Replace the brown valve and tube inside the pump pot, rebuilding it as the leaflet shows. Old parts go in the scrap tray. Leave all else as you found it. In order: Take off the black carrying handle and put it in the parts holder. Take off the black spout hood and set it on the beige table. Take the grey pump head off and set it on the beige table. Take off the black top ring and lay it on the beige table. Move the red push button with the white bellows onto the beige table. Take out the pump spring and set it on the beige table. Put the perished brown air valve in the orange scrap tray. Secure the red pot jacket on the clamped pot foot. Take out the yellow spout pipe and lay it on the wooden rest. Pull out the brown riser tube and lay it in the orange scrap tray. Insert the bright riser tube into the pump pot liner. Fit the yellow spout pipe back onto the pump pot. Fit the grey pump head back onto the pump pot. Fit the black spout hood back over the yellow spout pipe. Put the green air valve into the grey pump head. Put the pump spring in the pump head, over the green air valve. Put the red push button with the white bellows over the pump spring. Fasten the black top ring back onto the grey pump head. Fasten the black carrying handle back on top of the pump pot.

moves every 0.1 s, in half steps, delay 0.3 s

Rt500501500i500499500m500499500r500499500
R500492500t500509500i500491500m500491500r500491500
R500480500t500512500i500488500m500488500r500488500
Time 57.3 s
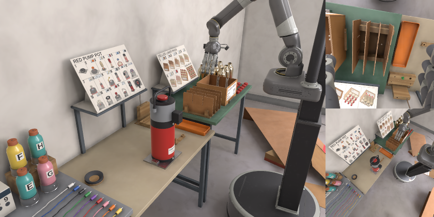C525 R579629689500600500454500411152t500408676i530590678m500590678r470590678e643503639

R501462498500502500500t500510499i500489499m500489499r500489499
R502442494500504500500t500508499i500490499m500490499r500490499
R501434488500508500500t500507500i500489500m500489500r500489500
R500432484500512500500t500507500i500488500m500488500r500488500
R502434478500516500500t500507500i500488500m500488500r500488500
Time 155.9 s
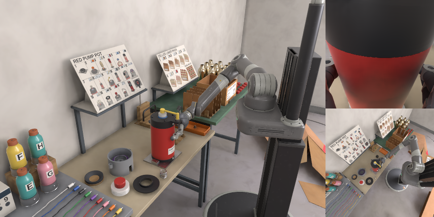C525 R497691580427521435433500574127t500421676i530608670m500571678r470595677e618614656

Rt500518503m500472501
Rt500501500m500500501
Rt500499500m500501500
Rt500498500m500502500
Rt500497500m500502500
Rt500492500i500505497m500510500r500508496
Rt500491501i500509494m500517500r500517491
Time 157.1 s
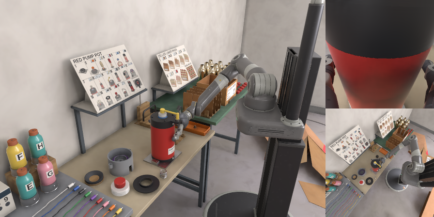C525 R497691580427521435433500574152t500408676i530615665m500591678r470611668e618614656

R528492525i500505496r500505496
R541488538i500505496r500506495
R544486543i500503497r500506494
R541488538
R530486527t500508500m500491500e512462495
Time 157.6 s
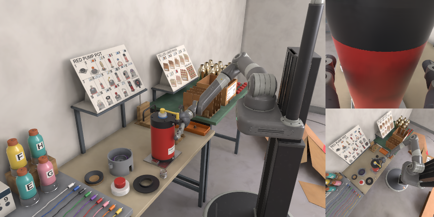C525 R502690584427521435433500574152t500408676i530623659m500591678r470619662e623608656

R515478514t500512500m500488500e504468495
R507460506t500511499m500490499
R505436505t500507499
R505412504t500505502i500502498m500489503r500504497
R507400504t500498500i500503497m500497500r500505495
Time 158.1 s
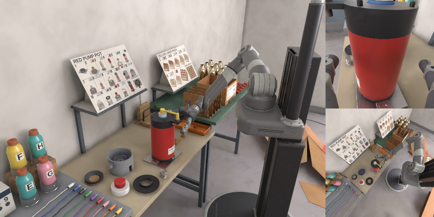C525 R510685592427521435433500574140t500417677i530621660m500580679r470619662e628597654

R505398504502498499500t500501499
R502404501508498494500t500502499r500503497
R500420492513496489500t500509501i500503497m500487501r500499501
R498446485521494485500t500502500i500504496m500500499r500501500e481390433
R493464481524494482500i500505496m500503499e469398425
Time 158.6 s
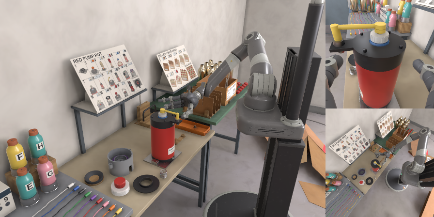C525 R512659593428524435433500574130t500421676i530620661m500574679r470623658e631569644

R491474481527494478500t500498499e456398413
R491480479529494477500
R492482477529494477500
R491484479529494477500
R489488478529494477500
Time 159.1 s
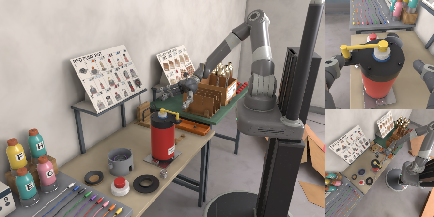C525 R511648589438550440429497570127t500424676i530624658m500574678r470625657e621540621

R490490476529494477500
R491492479529492477500
R492492477529492477500
R490492476529494477500
R490494476529494477500
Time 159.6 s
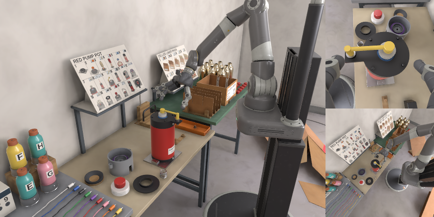C525 R509645583456577455424495565127t500424676i530625657m500574678r470625657e608523591

R490494476530494475500
R489494478530494475500
R490494476529494477500
R492498477529494477500
R491504479529494477500
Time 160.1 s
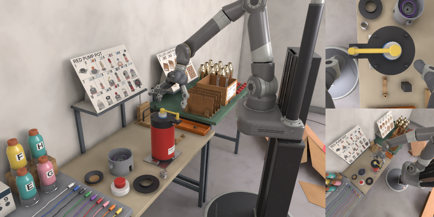C525 R507643577478594476419496559127t500424676i530625657m500574678r470625657e600521578

R491512481524496482500
R495522488515498490500
R501524496508498494500
R502514499
hold
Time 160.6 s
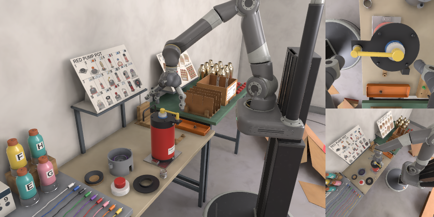C525 R504644572497600499416498555127t500424676i530625657m500574678r470625657e590523578

hold
R500512500
R500522500
R500526500500502500500
R500522500
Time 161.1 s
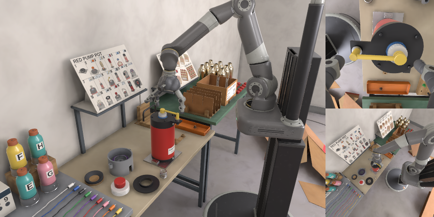C525 R505647572499600501416499554127t500424676i530625657m500574678r470625657e587524579

R500514500
hold
R500500500
Rt500507500m500495500
Rt500514500m500487500
